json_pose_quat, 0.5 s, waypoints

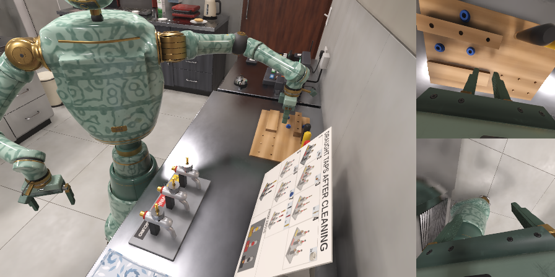R 328 -250 823, 0 0 -100, 0 -100 0, 110. L 195 704 981, 0 0 -100, 85 -53 0, 31. Base. Camera 987 142 1561, -76 20 -61, 24 97 2
{"right": {"position": [0.328, -0.250, 0.823], "rotation": [0.000, 1.000, 0.000, 0.000], "gripper": 0.110}, "left": {"position": [0.195, 0.704, 0.981], "rotation": [0.002, 0.874, 0.486, -0.002], "gripper": 0.031}, "base": [0.000, 0.000, 0.000]}

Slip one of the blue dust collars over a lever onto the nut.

{"right": {"position": [0.327, -0.250, 0.822]}, "left": {"position": [0.171, 0.754, 0.942], "rotation": [-0.003, 0.874, 0.486, 0.001]}}
